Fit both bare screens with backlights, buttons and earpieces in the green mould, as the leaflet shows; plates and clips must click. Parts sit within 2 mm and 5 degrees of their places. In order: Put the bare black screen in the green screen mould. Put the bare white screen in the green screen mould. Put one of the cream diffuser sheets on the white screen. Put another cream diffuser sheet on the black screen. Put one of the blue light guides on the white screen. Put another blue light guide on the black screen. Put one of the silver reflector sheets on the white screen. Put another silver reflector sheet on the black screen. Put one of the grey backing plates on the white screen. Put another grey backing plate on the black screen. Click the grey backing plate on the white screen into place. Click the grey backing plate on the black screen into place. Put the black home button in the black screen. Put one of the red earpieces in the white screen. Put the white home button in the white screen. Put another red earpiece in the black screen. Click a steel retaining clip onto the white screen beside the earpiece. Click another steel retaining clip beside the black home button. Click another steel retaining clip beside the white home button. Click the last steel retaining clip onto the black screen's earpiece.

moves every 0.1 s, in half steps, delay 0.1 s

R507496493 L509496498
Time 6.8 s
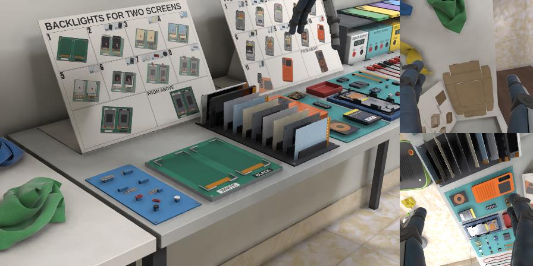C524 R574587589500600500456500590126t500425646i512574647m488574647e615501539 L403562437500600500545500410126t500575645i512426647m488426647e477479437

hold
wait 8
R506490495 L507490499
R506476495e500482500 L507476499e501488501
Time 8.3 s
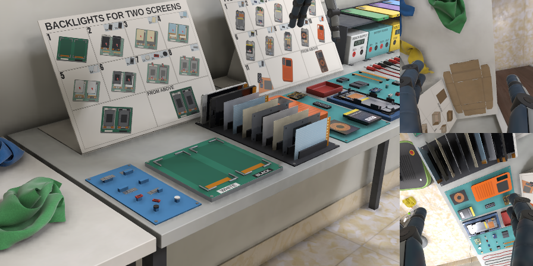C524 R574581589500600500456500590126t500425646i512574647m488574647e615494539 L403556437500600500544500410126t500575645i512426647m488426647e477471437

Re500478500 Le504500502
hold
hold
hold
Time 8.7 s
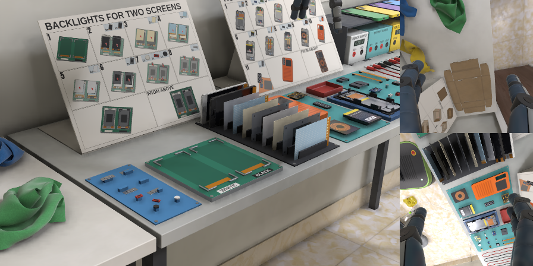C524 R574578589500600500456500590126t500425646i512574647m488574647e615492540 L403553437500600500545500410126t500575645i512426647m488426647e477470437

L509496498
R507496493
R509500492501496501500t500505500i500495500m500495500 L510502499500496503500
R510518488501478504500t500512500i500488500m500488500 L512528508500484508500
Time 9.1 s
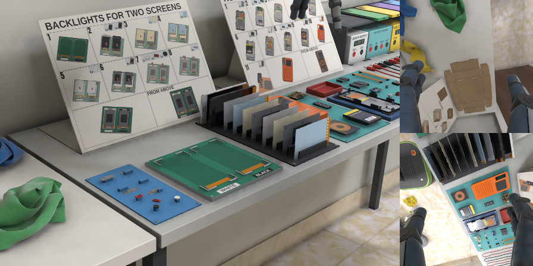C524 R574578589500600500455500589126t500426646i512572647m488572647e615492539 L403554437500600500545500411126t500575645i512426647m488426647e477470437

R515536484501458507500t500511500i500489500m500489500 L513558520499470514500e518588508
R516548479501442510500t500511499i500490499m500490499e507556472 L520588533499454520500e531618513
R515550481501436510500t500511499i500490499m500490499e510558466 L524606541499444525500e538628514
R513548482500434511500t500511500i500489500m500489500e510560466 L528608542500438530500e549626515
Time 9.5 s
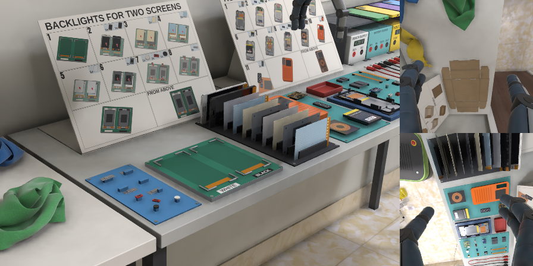C524 R575586587495600499432497573098t500442645i512557647m488557647e617501535 L404567442490599498564505423126t500575645i512426647m488426647e481485439

R513542485501432513500t500512500i500488500m500488500e510554469 L532602541501436534500e559630511
R513536485501432513500t500513500i500487500m500487500 L538588541503436535500
R511532485501432513500t500512500i500488500m500488500 L542576543507436537500
R509528486501434513500t500512500i500488500m500488500 L546564542510436537500
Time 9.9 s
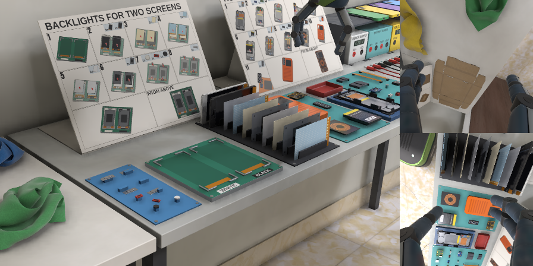C524 R577593585489599496409491541068t500457645i512542646m488542646e619511529 L409583449472596492585521452126t500575645i512426647m488426647e492508440

R506524489500434511500t500512500i500488500m500488500 L549556542511438536500
R507520490501434510500t500512500i500488500m500488500 L552546539514438536500
R506516492501432510500t500512500i500488500m500488500 L556538541516438535500
R509514492502432511500t500512500i500488500m500488500 L564530539520438533500
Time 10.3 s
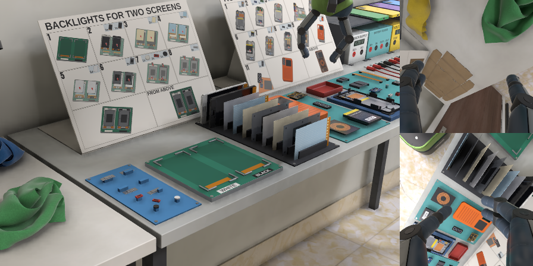C524 R577597583485598491401485503039t500472646i512528647m488528647e622518524 L417592456457589485590542487126t500575645i512426647m488426647e507526440

R509510492502432511500t500512500i500488500m500488500 L572522540523438531500
R510508491504434510500t500504499i500497499m500497499 L579516539526438528500
R510506491505434509500t500513495i500490497m500490497 L585512539527438524500
R510506491504434507500t500502500i500498500m500498500 L589510538530436521500
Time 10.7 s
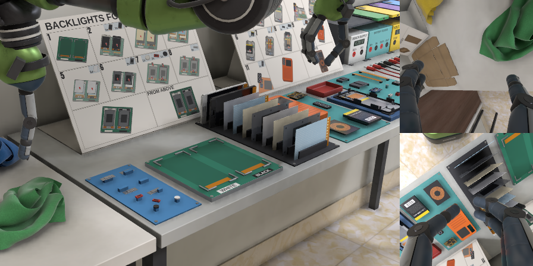C524 R578599582484598486409480464018t500483644i512518646m488518646e626526518 L429596463449583479579555526126t500575645i512426647m488426647e524538438

R512508489505432506500t500511497i500491498m500491498 L593508539532436517500
R512506489505432506500t500498502i500500501m500500501 L599506539535436511500
R513506488507432505500t500504499i500496499m500496499 L605506540537438507500
R513506488507432505500t500512494i500489496m500489496 L610506537537438504500
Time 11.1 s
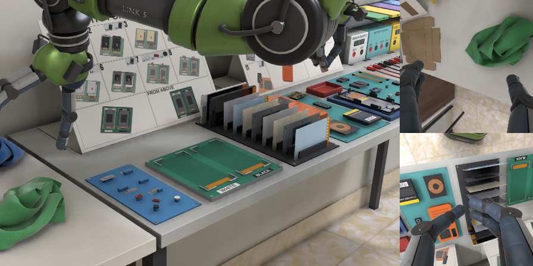C524 R580600581487598482431478431008t500488644i512513645m488513645e631532512 L445597470450584476558552563126t500575645i512426647m488426647e540546434

R516508485508432503500t500496501i500501501m500501501 L613508537538438500500
R518510484508434503500t500492503 L616512537538440494500
R518510484511434503500i500507503m500507503 L619516537540440490500
R516512482511434503500t500496502 L622520537537440485500
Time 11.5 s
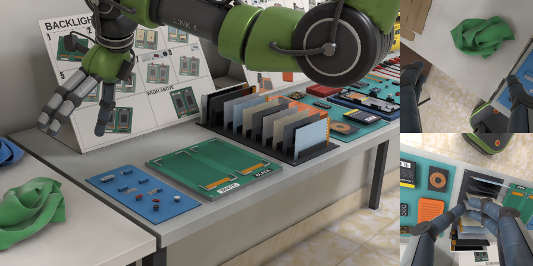C524 R582602578492598483464481409010t500486645i512513646m488513646e636538506 L464599477460589479530534589126t500575645i512426647m488426647e555550428

R516516479513434502500 L624522538536440480500
R517518477514434501500 L626528536535442476500
R515522475514434501500 L627532532535442473500
R515524472517434501500 L626538531532444470500
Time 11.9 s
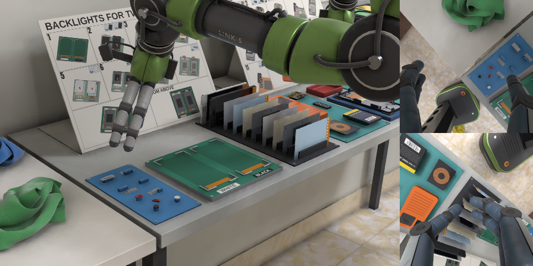C524 R585605575498599489502489401013t500484645i512514646m488514646e643543498 L486604484478597488500513599126t500575645i512426647m488426647e568551421

R514526468517436501500 L621540525528446469500
R514530465517438501500 L603538520522456471500
R513528467515446502500 L580530513517466477500
R511520476510464502500 L548518508509480486500
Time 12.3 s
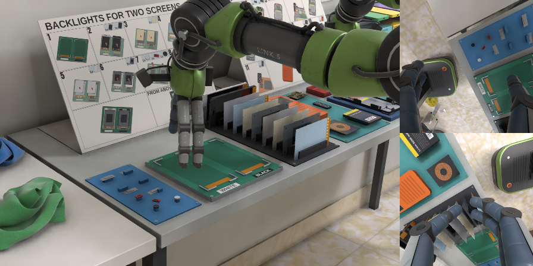C524 R587610570501600498538498407013t500484645i512514646m488514646e650547489 L504611488497600498473501596126t500575645i512426647m488426647e575550414

hold
hold
hold
hold
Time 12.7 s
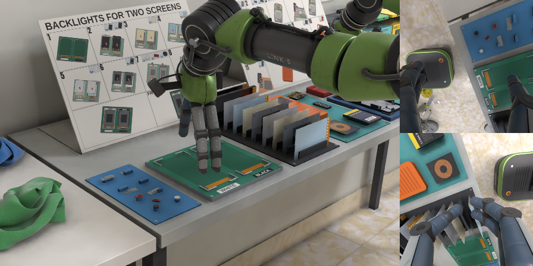C524 R587611569500600500545500411013t500484645i512514646m488514646e652548487 L507612488500600500469500595126t500575645i512426647m488426647e576550413

hold
hold
L503498497
R503498497 L504498496
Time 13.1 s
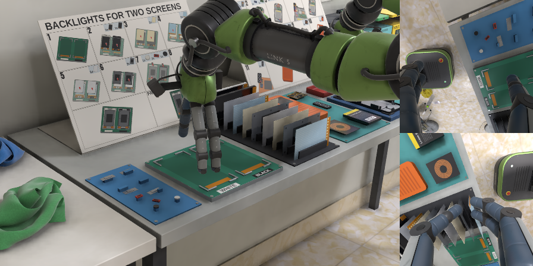C524 R587611568500600500545500410013t500484645i512514646m488514646e652548487 L507612488500600500469500595126t500575645i512426647m488426647e576550413

R503498497
hold
R503498497
hold
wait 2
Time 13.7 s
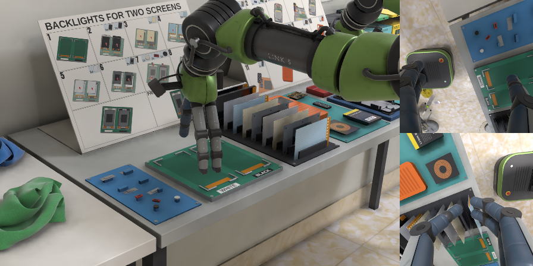C524 R588611568500600500544500410013t500484645i512514646m488514646e652548487 L508612488500600500469500595126t500575645i512426647m488426647e577550413

B503499503
B512497510
B524493520
B535490529
L498502507499500499500 B544488536
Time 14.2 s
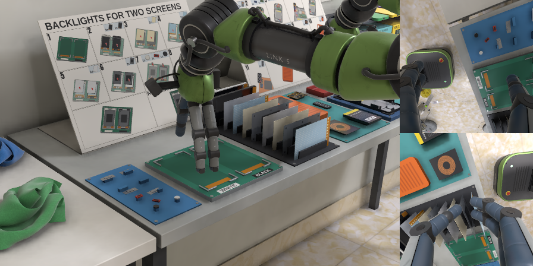C524 R581610572500600501548501412013t500484645i512514646m488514646e647548497 L504611489499600500466500594126t500575645i512426647m488426647e576550419

B551486542
L498500504 B555485545
B555485546
B553487544
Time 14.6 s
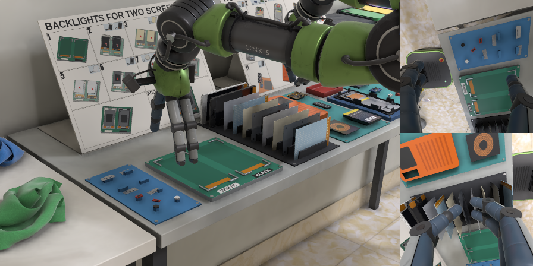C524 R559611588500600500558500419013t500484645i512514646m488514646e633548521 L493612496500600499455501589126t500575645i512426647m488426647e572550435

B548488541
R502496493 B540490534
B530492526
B518495515
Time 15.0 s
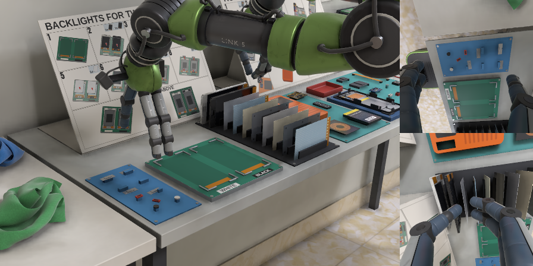C524 R537611599500600500567500426013t500484645i512514646m488514646e620548538 L481612500500600499445501584126t500575645i512426647m488426647e568550446

hold
hold
hold
hold
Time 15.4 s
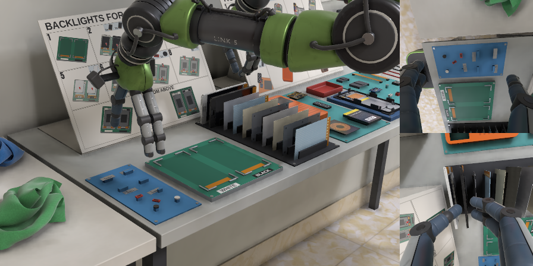C524 R534611599500600500568500427013t500484645i512514646m488514646e619548540 L480612500500600500444500583126t500575645i512426647m488426647e568550447

hold
hold
hold
hold
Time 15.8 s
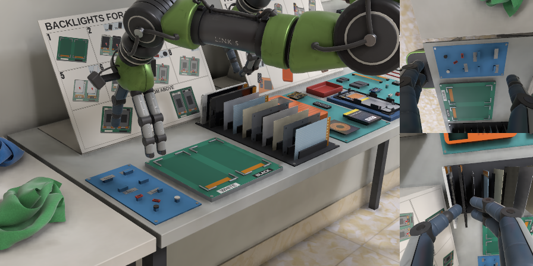C524 R534611600500600500568500427013t500484645i512514646m488514646e618548540 L479612500500600500444501583126t500575645i512426647m488426647e567550448

hold
hold
hold
hold
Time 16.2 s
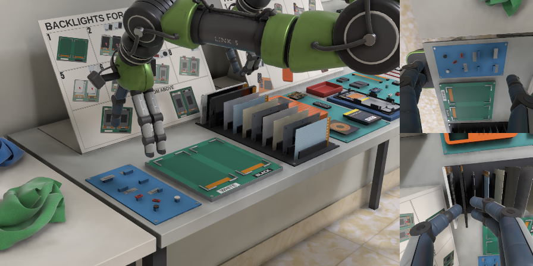C524 R534611600500600500568500427013t500484645i512514646m488514646e619548540 L480612500500600500444500583126t500575645i512426647m488426647e567550448

R493514498
R486530497
R482542495
R482542495
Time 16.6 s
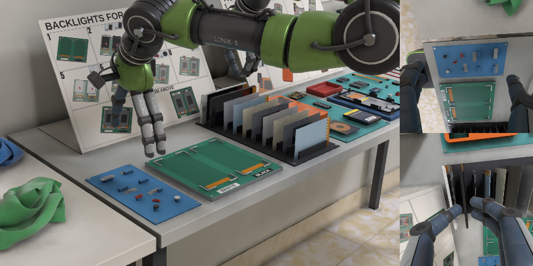C524 R532614599500600500568500427013t500484645i512514646m488514646e617547541 L480612500500600500444501583126t500575645i512426647m488426647e567550448

R486542497
R494542497
R499538499
R501528499
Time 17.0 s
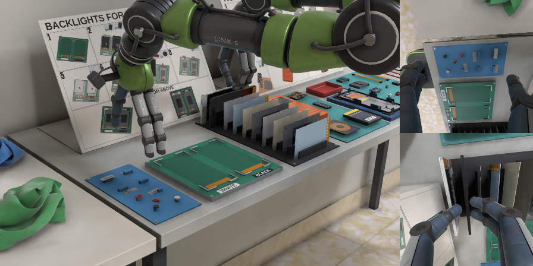C524 R530621599500600500568500427013t500484645i512514646m488514646e614546542 L480612500500600500444500583126t500575645i512426647m488426647e567550448

R501516499
hold
R501502499
Rt500504500i500496500m500496500
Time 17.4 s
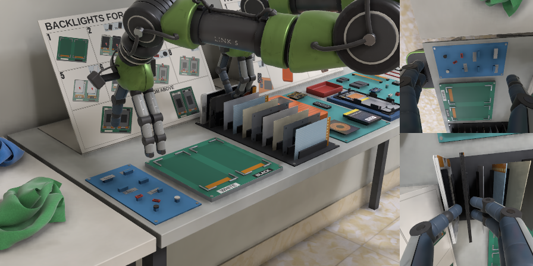C524 R530624599500600500568500427013t500484645i512514646m488514646e614546542 L480612500500600500444500583126t500575645i512426647m488426647e567550448

Rt500505500i500495500m500495500
Rt500505500i500495500m500495500
Rt500505500i500495500m500495500
Rt500505500i500495500m500495500
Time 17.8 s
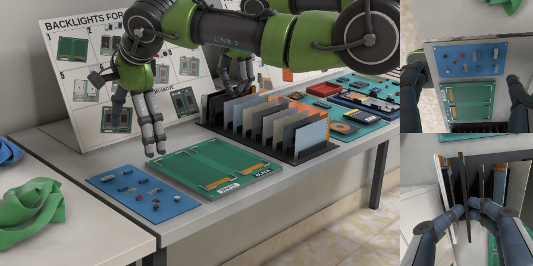C524 R530625599500600500568500427004t500489646i512510647m488510647e613546543 L480612500500600500444500583126t500575645i512426647m488426647e567550448

Rt500502499i500499499m500499499
Rt500506497i500496498m500496498
Rt500509495i500493496m500493496
R501494499t500510495i500492496m500492496
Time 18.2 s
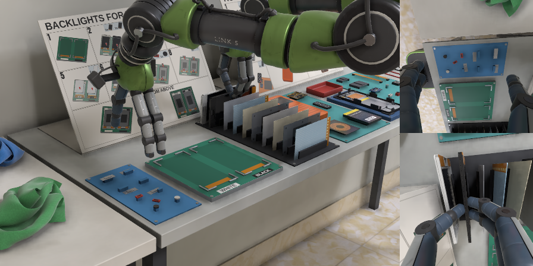C524 R530625599500600500568500427002t500491645i512509647m488509647e613546543 L480612500500600500444500583126t500575645i512426647m488426647e567550448

R501472499i500491496m500491496
R501442499
R501408499
R502386496500502500500
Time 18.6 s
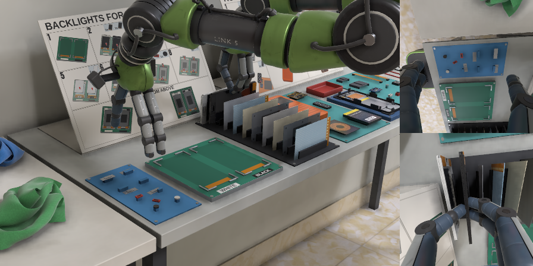C524 R530619599500600500568500427000t500493644i512508646m488508646e615547541 L480612500500600500444500583126t500575645i512426647m488426647e567550448

R501392477497514500500
R499414457494526500500
R497450440492538500500
R496478433492542500500
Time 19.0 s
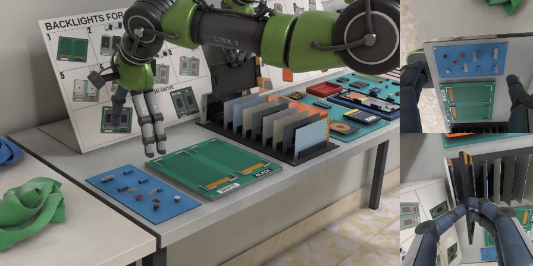C524 R530602595499600498561499421000t500493644i512508646m488508646e616548539 L480612500500600500444500583126t500575645i512426647m488426647e567550448

R494496429492546500500
R494502429492546500500
R494504429492546500500
R497504429492546500500
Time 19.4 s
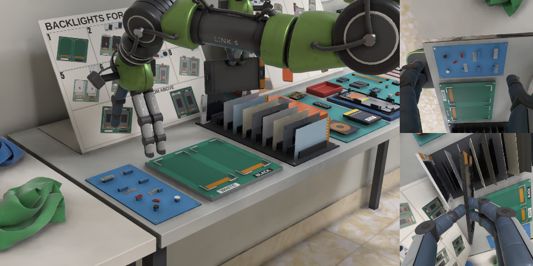C524 R528601583498600494538495408000t500493644i512508646m488508646e616548536 L480612500500600500444500583126t500575645i512426647m488426647e567550448

R496504428492546500500
R496504428492546500500
R494504429490544498500
R494504429489544500500
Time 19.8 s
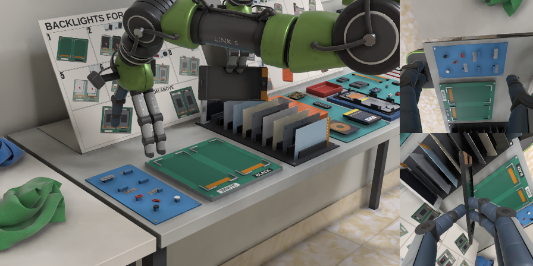C524 R527602571496599490512491401000t500493644i512508646m488508646e615548534 L480612500500600500444500583126t500575645i512426647m488426647e567550448

R494504429490544501500
R496506430490546501500
R496508433492546500500
R497514438492546500500
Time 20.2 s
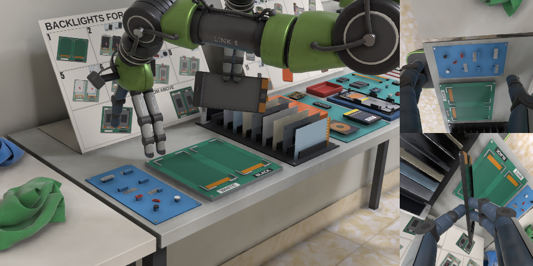C524 R526603558492599486485485402000t500493644i512508646m488508646e612547532 L480612500500600500444500583126t500575645i512426647m488426647e567550448

R498520442492544500500
R499528446490544501500
R499534455490544501500t500507498
R499542460490546501500
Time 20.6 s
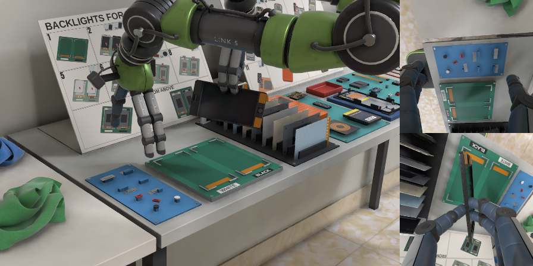C524 R525607549488598484460480410000t500493644i512508646m488508646e611547531 L480612500500600500444500583126t500575645i512426647m488426647e567550448

R501550469492546500500
R501558475492544500500
R504560483492540500500
R502554490492534500500
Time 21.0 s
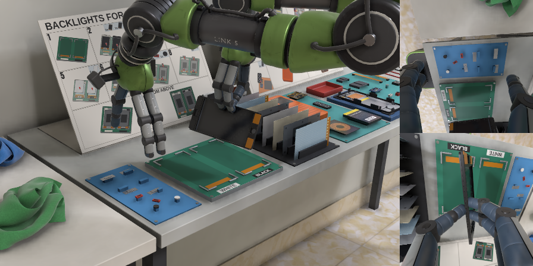C524 R525616543483597483438476425000t500492645i512508646m488508646e608546530 L480612500500600500444500583126t500575645i512426647m488426647e567550448

R502536496494522500500
hold
R503504500
hold
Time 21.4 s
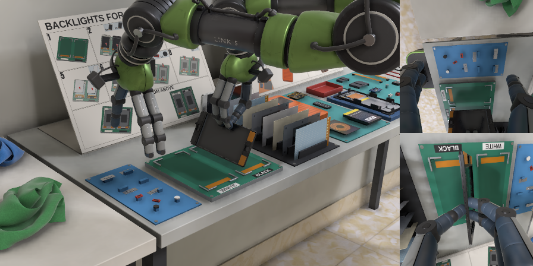C524 R524622542481597482429474434000t500492645i512508646m488508646e606545531 L480612500500600500444500583126t500575645i512426647m488426647e567550448

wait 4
R501500501
hold
hold
R503498500
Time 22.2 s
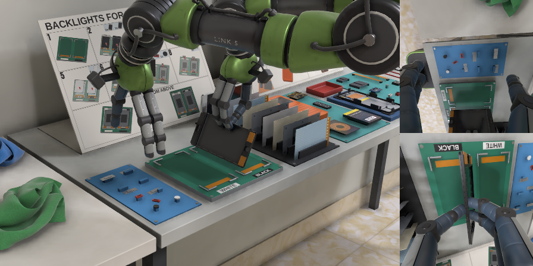C524 R524622543481597482429474434000t500492645i512508646m488508646e606545531 L480612500500600500444500583126t500575645i512426647m488426647e567550448

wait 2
R510504502503504503500
R515508502504506504500
R515512502504504504500
R510510502
R506510500
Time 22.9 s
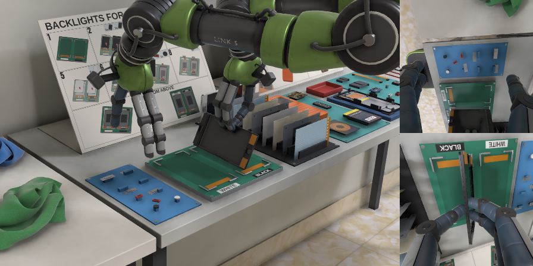C524 R526624543479597484428474435000t500492645i512508646m488508646e609546531 L480612500500600500444500583126t500575645i512426647m488426647e567550448

R503506497
hold
R502500496
R500502497499498499500
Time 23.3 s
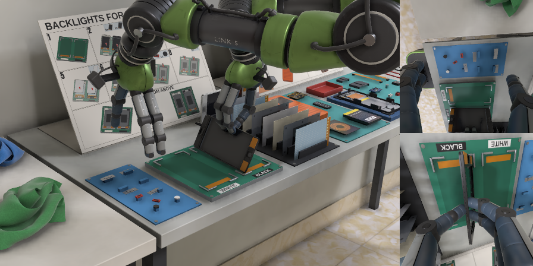C524 R526625543479597485428474435000t500492645i512508646m488508646e609546531 L480612500500600500444500583126t500575645i512426647m488426647e567550448

R497502500496498496500t500505498i500494498m500494498
R496502501t500502499i500498499m500498499
Rt500499500i500501500m500501500
Rt500498500i500502500m500502500
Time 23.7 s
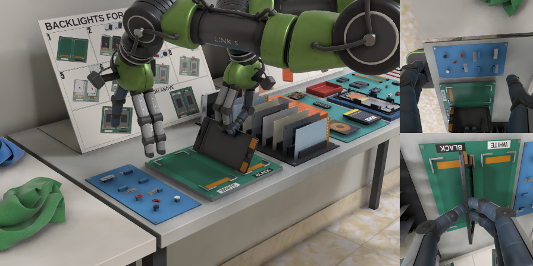C524 R526626543481597483428474435000t500492645i512508646m488508646e606545531 L480612500500600500444500583126t500575645i512426647m488426647e567550448

Rt500497500i500503500m500503500
Rt500496500i500504500m500504500
Rt500488500i500512500m500512500
Rt500483500i500516500m500516500
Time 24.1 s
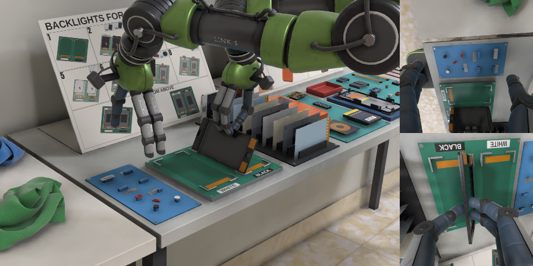C524 R525626543481597483428474435008t500488645i512512646m488512646e606545531 L480612500500600500444500583126t500575645i512426647m488426647e567550448

Rt500486500i500514500
Rm500508500
Rt500497500
hold
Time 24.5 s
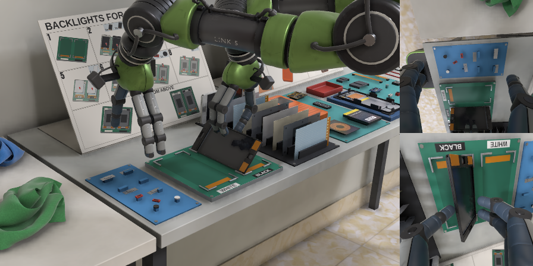C524 R525626543481597483428474435038t500472645i512527646m488527646e606545531 L480612500500600500444500583126t500575645i512426647m488426647e567550448

hold
hold
R501500499
R503510497503500503500
R507520496504502504500
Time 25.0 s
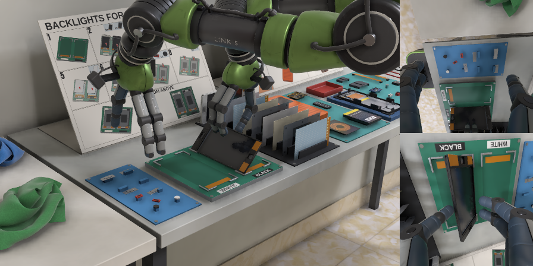C524 R525626543481597483428474435040t500471645i512528646m488528646e606545531 L480612500500600500444500583126t500575645i512426647m488426647e567550448

R513528502504502504500
R515530508
R516532512
R516532512
